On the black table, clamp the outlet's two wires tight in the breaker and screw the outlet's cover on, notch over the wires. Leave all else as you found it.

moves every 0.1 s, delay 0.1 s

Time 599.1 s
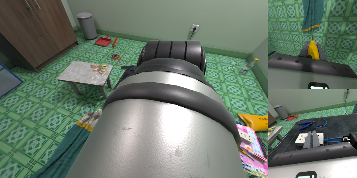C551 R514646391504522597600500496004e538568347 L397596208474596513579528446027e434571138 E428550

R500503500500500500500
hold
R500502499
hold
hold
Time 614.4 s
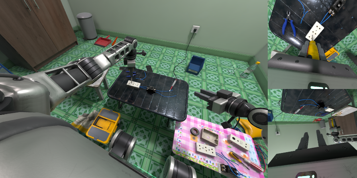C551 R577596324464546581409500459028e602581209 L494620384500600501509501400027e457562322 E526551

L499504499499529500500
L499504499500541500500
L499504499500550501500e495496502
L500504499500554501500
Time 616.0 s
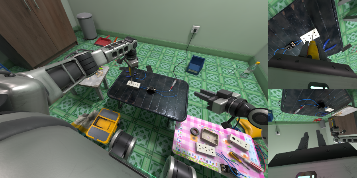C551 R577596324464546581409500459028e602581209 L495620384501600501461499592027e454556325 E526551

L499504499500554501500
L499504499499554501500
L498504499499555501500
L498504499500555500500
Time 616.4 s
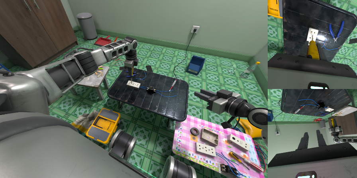C551 R577596324464546581409500459028e602581209 L495620384500600500541499591027e454555325 E526551

L498504499500554500500
L499504499500554501500
L499504500500552501500
L499504500500542501500
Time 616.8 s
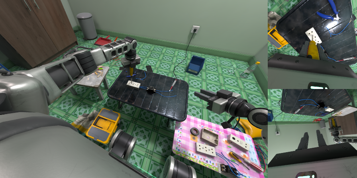C551 R577596324464546581409500459028e602581209 L494620384501600500595499532027e453555325 E526551

L499504500500529501500
L499504500500516500500
hold
hold
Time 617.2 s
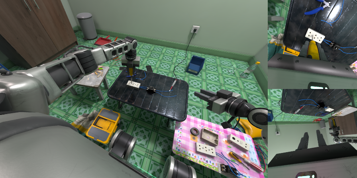C551 R577596324464546581409500459028e602581209 L494620384500600500599500486027e453554325 E526551

hold
L500502500500496501500
L500499501500492501500
L499496501500493500500e498495502
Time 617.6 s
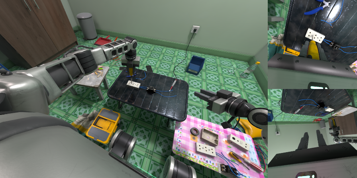C551 R577596324464546581409500459028e602581209 L495620384500600500599500488027e453554325 E526551

L500492501500495500500
L500489501500488500500
L501489500500476500500
L500493500500461500500
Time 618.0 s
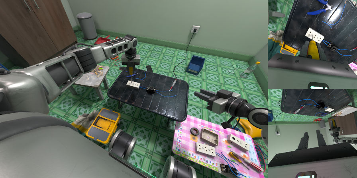C551 R577596324464546581409500459028e602581209 L494618384500600500600500502027e453552326 E526551

L500497500500450500500
L500500500500445500500
L501500500500444500500
L500500499500445500500
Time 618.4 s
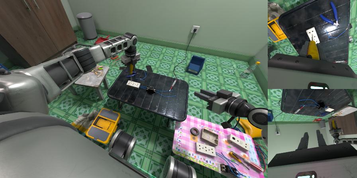C551 R577596324464546581409500459028e602581209 L494616384500600500575500566027e452553326 E526551

L499500499500445500500e498502500
L499500500500444500500
L500499501500444500500
L501500500500444500500
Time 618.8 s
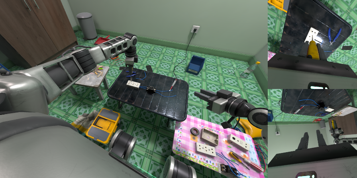C551 R577596324464546581409500459028e602581209 L494616384500600500499500600027e452554325 E526551

L500500500500444500500
L500500500500444500500
L500500500500444500500
L500500500500444500500e501501499
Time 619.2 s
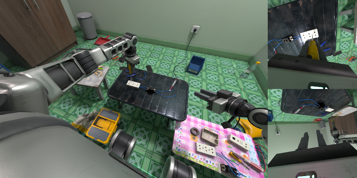C551 R577596324464546581409500459028e603581209 L494616384500600500424500565027e453556324 E526551

L500500500500444500500
L500500500500444500500
L500500499500444500500
L499500500500444500500
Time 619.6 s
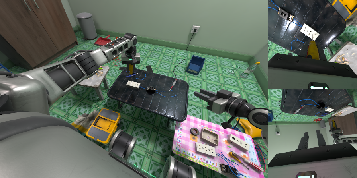C551 R577596324464546581409500459028e602581209 L494616384500600500401500485027e454558324 E526551

L500500500500444500500
L500501500500444500500e502502499
L500501500500446500500
L500501500500456500500
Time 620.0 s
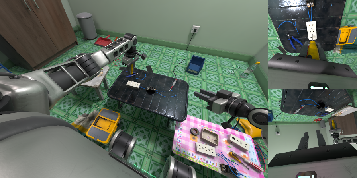C551 R577596324464547581409500459028e602581209 L494616384500600500447500415027e455559323 E526551

L500502500500468500500
L500501500500483500500
hold
L500499500
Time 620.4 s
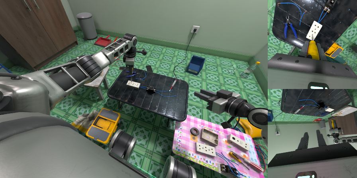C551 R577596324464546581409500459028e602581209 L494617384500600500494500400027e456560322 E526551

L500499500500500500500
hold
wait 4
L500503501
L500506501500499500500
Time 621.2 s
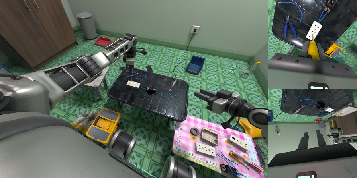C551 R577596324464546581409500459028e602581209 L494617384500600500495500400027e456560322 E526551

L500506500
L500505500
L500504500
L500502500
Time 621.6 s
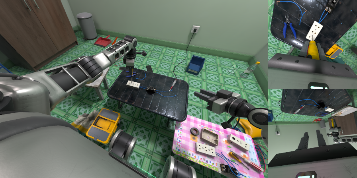C551 R577596324464546581409500459028e602581209 L494619384500600500496500400027e457561322 E526551

L500501500
L500501500
L500501500
L500501500
